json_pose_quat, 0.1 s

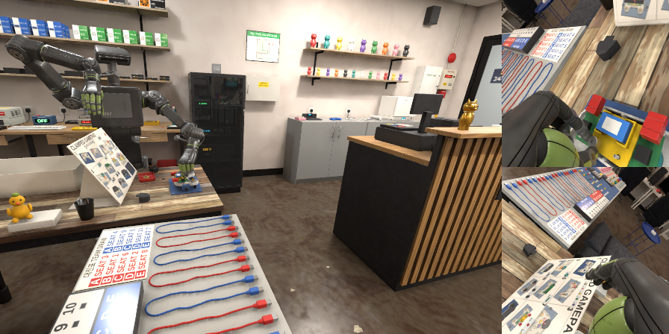R 425 -44 1106, 0 0 -100, 100 0 0, 96, tips 15 -12 123, 21 106 124, 4 106 125, -13 107 122, -28 104 102. L 601 311 804, -1 1 -100, -79 61 2, 0, tips 15 -36 123, 16 -58 125, 7 -44 68, -10 -40 60, -21 -40 54. Base. Camera 1747 138 1244, -86 40 -32, 41 91 4
{"right": {"position": [0.425, -0.044, 1.106], "rotation": [0.000, 0.707, 0.707, -0.001], "gripper": 0.096, "thumb": [0.015, -0.012, 0.123], "index": [0.021, 0.106, 0.124], "middle": [0.004, 0.106, 0.125], "ring": [-0.013, 0.107, 0.122], "little": [-0.028, 0.104, 0.102]}, "left": {"position": [0.601, 0.311, 0.804], "rotation": [0.003, 0.442, -0.897, -0.009], "gripper": 0.000, "thumb": [0.015, -0.036, 0.123], "index": [0.016, -0.058, 0.125], "middle": [0.007, -0.044, 0.068], "ring": [-0.010, -0.040, 0.060], "little": [-0.021, -0.040, 0.054]}, "base": [0.000, 0.000, 0.000]}

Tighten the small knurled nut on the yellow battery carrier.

{"right": {"position": [0.424, -0.044, 1.106]}, "left": {"position": [0.600, 0.312, 0.804], "rotation": [0.001, 0.517, -0.856, -0.005], "gripper": 0.004, "thumb": [0.015, -0.033, 0.123], "index": [0.016, -0.062, 0.125], "middle": [0.007, -0.044, 0.069], "ring": [-0.010, -0.040, 0.061], "little": [-0.021, -0.040, 0.055]}}
